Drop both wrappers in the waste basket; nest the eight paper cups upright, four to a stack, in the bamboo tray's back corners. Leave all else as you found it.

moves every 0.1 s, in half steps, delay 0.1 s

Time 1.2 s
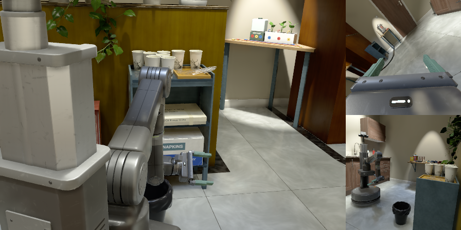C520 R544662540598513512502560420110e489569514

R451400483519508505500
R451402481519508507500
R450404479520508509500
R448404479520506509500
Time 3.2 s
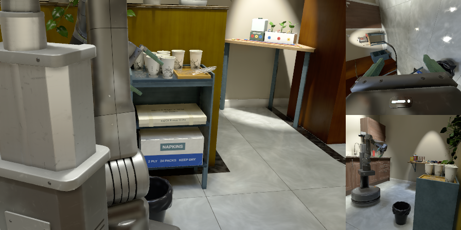C520 R485564511575563522441578479110e468491423

R448432461515494534500
R450438461515494534500
R452444461513492534500
R456448462511490535500
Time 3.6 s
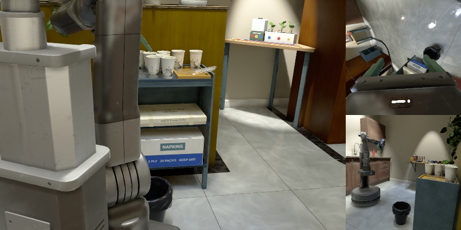C520 R473550503556576533424563484110e479490405

R458454462509490535500
R460456462510490537500
R462458463509488535500
R464462463507486535500
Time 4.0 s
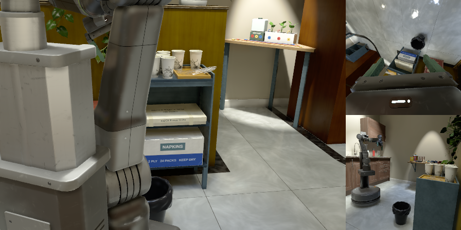C520 R464540494531585543411542482110e490493391

R464466463505484536500
R468470464505484536500
R470472464503484534500
R470470464503482534500
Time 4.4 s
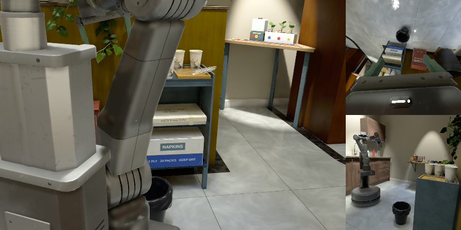C520 R456532485500587550406516471110e502499379

R475474467504484530500
R480482475504488524500
R488490486500492514500
hold
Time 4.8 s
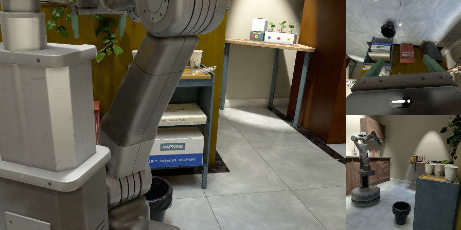C520 R451528479480584551407500462110e506502372

R498498500
hold
R500500502
B501499500
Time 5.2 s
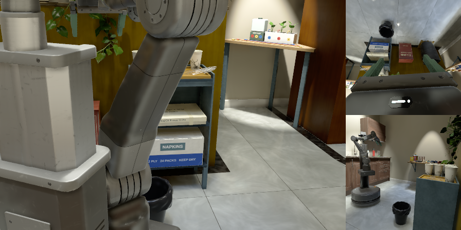C520 R451528479479584550408500462110e506503372

B504498501
B508496503
B513494504
B517492506
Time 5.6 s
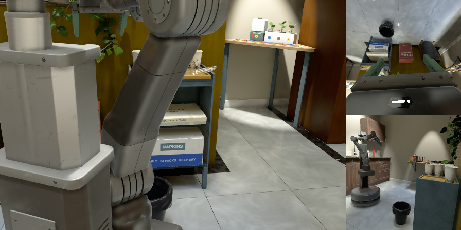C520 R452528481479584550408500461110e507502374

B521490507
B525488508
B528485509
B532484511
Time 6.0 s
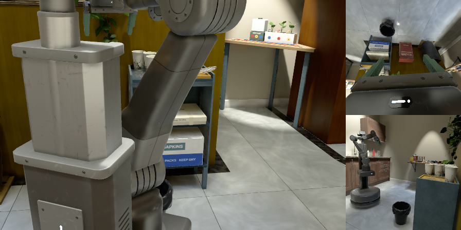C520 R458528488478584550409500460110e514502382

B536482512
B540481513
B543479514
B546478515
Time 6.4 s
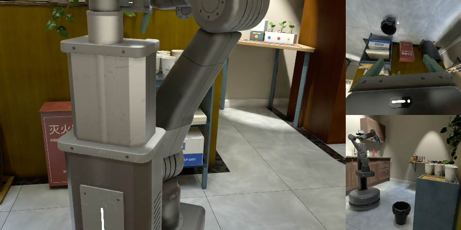C520 R467528501476584549410500456110e527502395

B549476516
B552475517
B554473518
B557472518
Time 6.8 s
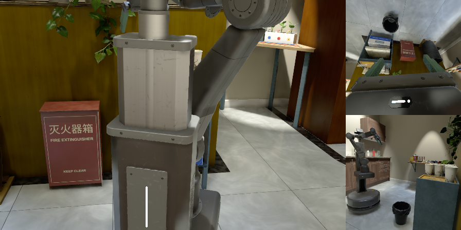C520 R478528518474584548412500452110e543502415

B559471519
B562471520
B563470521
B565469521
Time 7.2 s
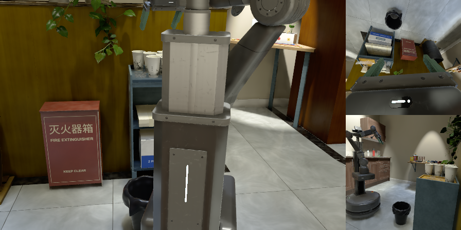C520 R491528539471584546415500447110e561502440

B566468522
B567468522
B567468522
B568467522
